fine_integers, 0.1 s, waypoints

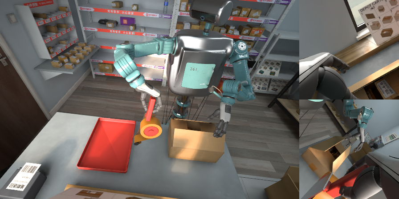R 511 -335 355, 19 -1 -98, 2 100 0, 17, tips 15 32 124, 20 63 125, 4 65 126. L 505 -1 243, 3 -26 -96, -100 2 -3, 96, tips 15 9 124, 21 -102 125, 4 -103 126. Base. Camera 956 -362 797, -75 4 -66, -1 100 6
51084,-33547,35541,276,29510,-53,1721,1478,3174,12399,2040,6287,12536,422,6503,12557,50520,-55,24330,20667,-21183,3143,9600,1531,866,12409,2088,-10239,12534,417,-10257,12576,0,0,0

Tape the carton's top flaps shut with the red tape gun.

51044,-33577,35674,276,29493,-35,192,1488,4974,11799,2003,5015,12117,457,5731,12200,50496,-106,24332,20551,-21193,3055,9509,1479,925,12368,2081,-10236,12547,423,-10234,12578,-2,-18,-2
